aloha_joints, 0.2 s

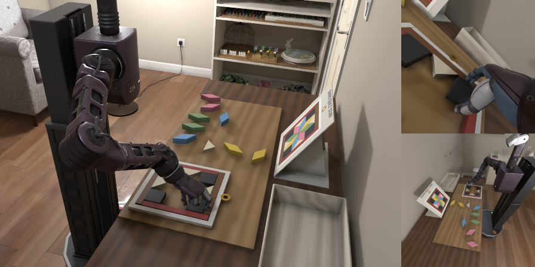R joints 72 74 -117 129 4 -57 98, 399 -260 40, 11 -1 -99, 99 -8 11, 58, tips 12 4 104, 20 75 105, 5 75 105, -9 34 51, -18 34 46. Torso joints 644. Base. Camera 554 -1068 824, -15 83 -54, 98 20 3
[1.251, 1.288, -2.036, 2.248, 0.062, -0.987, 1.719, 0.72, 0.012, 0.004, 0.104, 0.020, 0.075, 0.105, 0.005, 0.075, 0.105, -0.009, 0.034, 0.051, -0.018, 0.034, 0.046, 0.644, 0.000, 0.000, 0.000]

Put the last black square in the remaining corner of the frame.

[1.256, 1.286, -2.034, 2.241, 0.072, -0.981, 1.713, 0.73, 0.012, 0.003, 0.104, 0.020, 0.075, 0.105, 0.005, 0.075, 0.105, -0.009, 0.034, 0.053, -0.018, 0.033, 0.048, 0.644, 0.000, 0.000, 0.000]
